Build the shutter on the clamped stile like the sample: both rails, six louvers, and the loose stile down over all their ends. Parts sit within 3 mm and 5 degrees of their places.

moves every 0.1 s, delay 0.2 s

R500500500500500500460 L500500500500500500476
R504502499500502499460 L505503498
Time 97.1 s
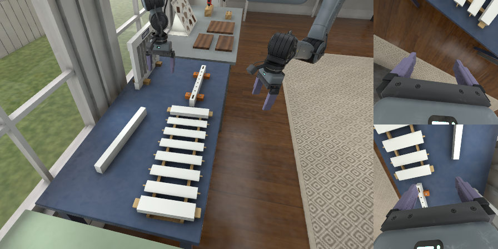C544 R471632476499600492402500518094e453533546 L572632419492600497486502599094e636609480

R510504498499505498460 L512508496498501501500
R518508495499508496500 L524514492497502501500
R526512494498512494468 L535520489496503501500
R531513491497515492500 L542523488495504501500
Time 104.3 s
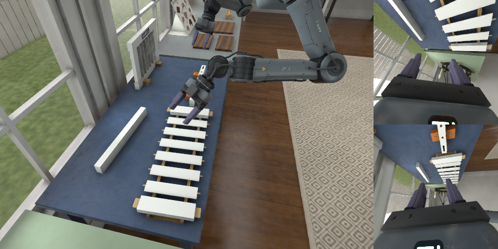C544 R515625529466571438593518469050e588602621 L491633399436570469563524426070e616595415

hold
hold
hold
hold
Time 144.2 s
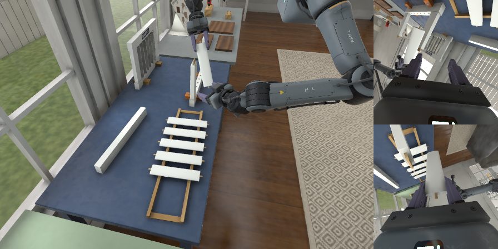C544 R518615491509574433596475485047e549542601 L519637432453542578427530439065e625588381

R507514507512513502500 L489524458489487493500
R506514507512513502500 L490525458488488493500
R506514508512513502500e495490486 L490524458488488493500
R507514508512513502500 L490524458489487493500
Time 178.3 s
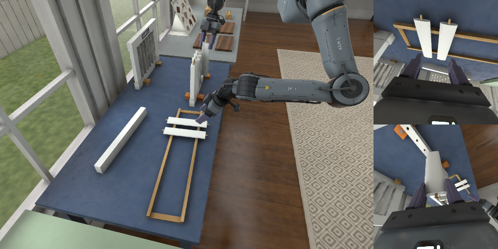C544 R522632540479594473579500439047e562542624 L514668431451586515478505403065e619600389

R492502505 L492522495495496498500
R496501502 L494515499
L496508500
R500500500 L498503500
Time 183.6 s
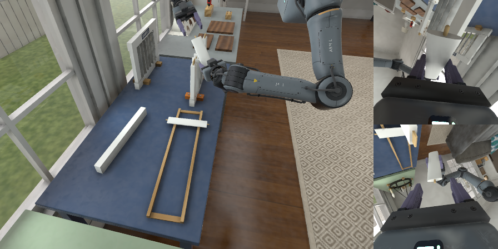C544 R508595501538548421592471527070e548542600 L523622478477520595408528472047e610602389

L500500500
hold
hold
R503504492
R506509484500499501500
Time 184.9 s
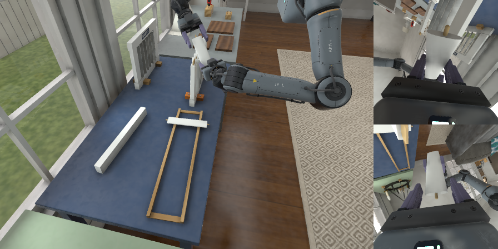C544 R514603487539549422592473528070e546548593 L523622478478519596408528473047e610602389

R500500500500500500460
R500500500500500500460
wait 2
R500500500500500500460
R500500500500500500490
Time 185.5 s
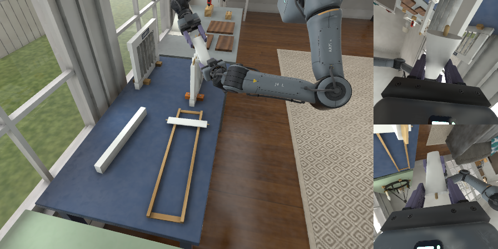C544 R514603487539549422592473528047e546548593 L523622478477519596408528473047e610602389

R500500500500500500490
R500500500500500500490
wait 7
L500500500500500500519
hold
hold
hold
hold
hold
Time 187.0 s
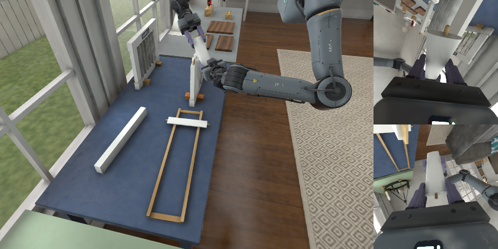C544 R514603487539549422592473528047e546548593 L523622478477519596408528473064e610602389

L501499495
L504497487
R503501502501502500500 L506496474499499499500
R509504507503504501500 L508497461498498498500
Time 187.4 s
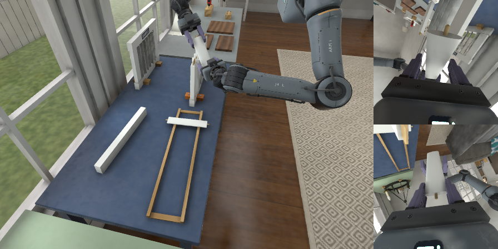C544 R514603487539549422592473528047e546548593 L523622476477519596408528473066e612600388

R517509514506507501500 L506504462496495497500
R524513521509510502500 L501514476492491495500
R525514526511512502500 L496522488490488494500
R523515529512513502500 L494524493489488494500
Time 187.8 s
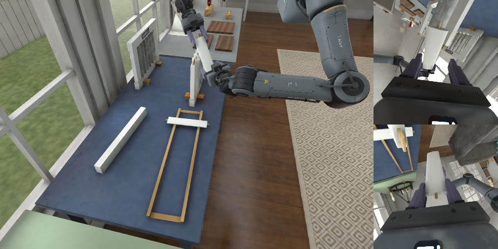C544 R519606491532555422594472519047e550550604 L526622461473525593411530466066e620594384

R519515529512513502500e517493530 L494524494489488493500
R514515530512513502500e515492525 L494524494489487493500
R511515532513513502500 L494525495489487493500
R509515533513514502500 L495524495489488493500
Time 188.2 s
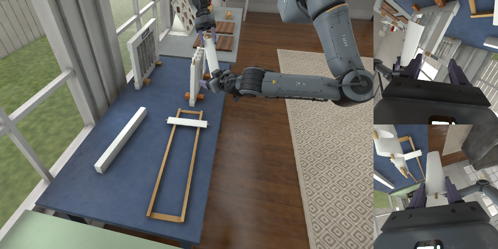C544 R529614505512571430597475492047e558548618 L523634458458545579424531443066e624595386

R507514533512514503500 L495523494489488493500
R506515533512513502500 L495524493488488493500
R506515534513513502500 L495524494488488493500
R506514534513513502500e508491510 L495524493489488493500
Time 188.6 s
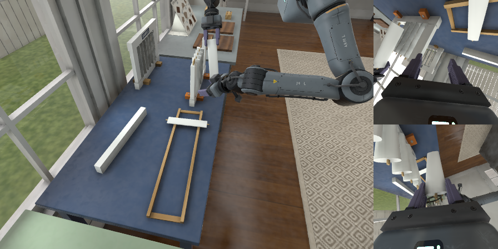C544 R532619518497582442594482470047e564546626 L521644455452560564438528427066e625597389

R506514534512513502500e507490509 L495524493489487493500
R505515535512513502500 L496523493489487493500
R497514536511512502500 L497523493489488494500
R482514538509509502500 L497523493489488493500
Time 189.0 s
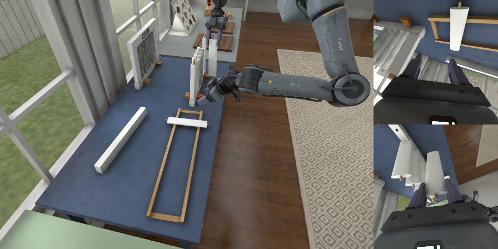C544 R535626533485590460586492449047e567543630 L519654453449574543456520413066e623602392

R472513535506506501500 L496523493489488493500
R470509527 L495524493488488493500
R477506518 L494526494490489494500
R485503510 L493527497493492496500
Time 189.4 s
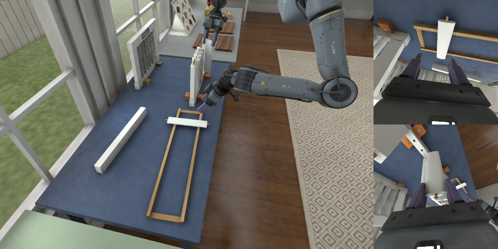C544 R527632549479594473579500439047e570544632 L517665449451585521474508404066e618608397

R492502505 L493522498496496498500
R496501502 L494514499498498499500
L496507500
L498504501
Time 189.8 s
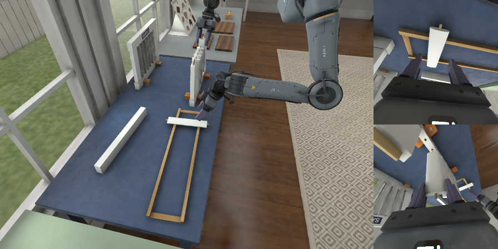C544 R521633553479594473579500439047e571545633 L514675448455589508484500401066e614611401

hold
hold
hold
R500506500 L497507501
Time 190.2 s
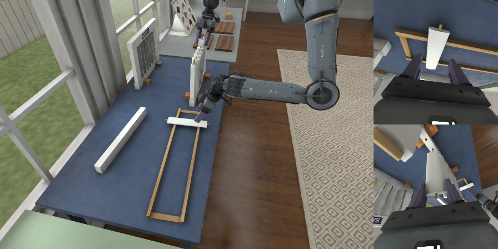C544 R521633553479594473579500439047e571545633 L513676448455589507484500401066e614612401

R501512500500499500500e499504499 L493515503500501500500
R501512500e499503499 L488524504
R501509500 L485529505
R500511500 L486526504
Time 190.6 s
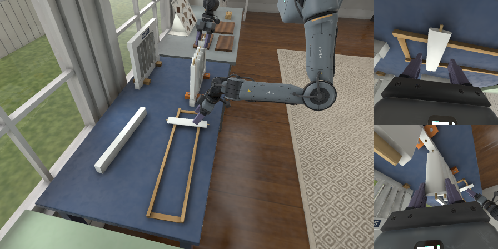C544 R521637553479594473580500440047e570546632 L509684450455589508484500401066e611613403

R500512500 L490518503
R500508500 L496509501
hold
hold
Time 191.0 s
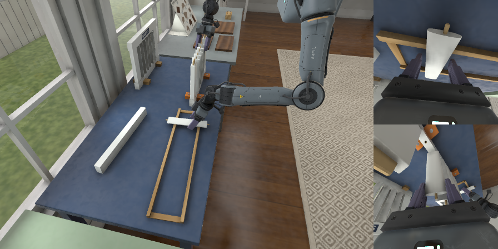C544 R521641553479594473580500440047e570548632 L506691451455589508484500401066e606615406

hold
R501501500500500500511 L500500499500500500460
L500500499500501500460
L500500500500500500460
L500500500500500500500
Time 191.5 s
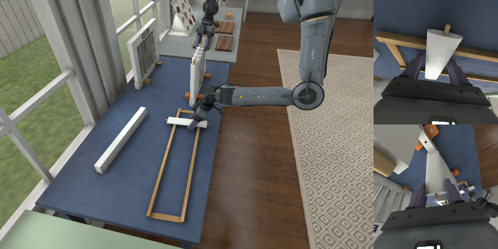C544 R521641553479594472580500440047e570548632 L506691451455589508483500401066e606615405

L500500500500500500460
L500500500500500500490
R500495500 L501494500500500500490
R500487500 L504485499500500500490
